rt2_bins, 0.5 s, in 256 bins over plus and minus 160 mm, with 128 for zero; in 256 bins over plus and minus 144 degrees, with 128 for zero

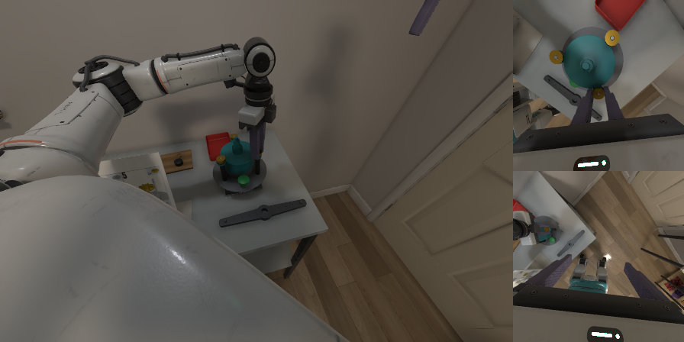R 439 -31 1335, 0 0 -100, 0 -100 0, 128. L 474 278 999, 0 0 -100, 98 19 0, 26. Base. Head 35 48. Camera 135 45 1363, 55 38 -74, 57 -82 0

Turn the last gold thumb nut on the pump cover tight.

0 128 128 128 128 128 128 0 128 128 127 128 128 75 227 128 128 128 128 128
